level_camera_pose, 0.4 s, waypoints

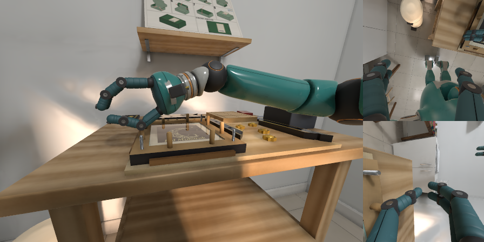R -133 36 229, -88 32 -35, -29 -95 -12, 11, tips 0 -11 144, 12 17 147, -12 16 146. L -278 -143 84, 0 100 0, 93 0 37, 126, tips 0 75 145, 12 -74 147, -12 -74 147. Base. Camera 927, 0 22 97, 100 0 0
R467509307412532465471405488011t500500500i500500500m500500500 L431464271500600500593500537126t500500500i500500500m500500500 B500500500

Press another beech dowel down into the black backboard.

R467513308412531464471405489022t500488501
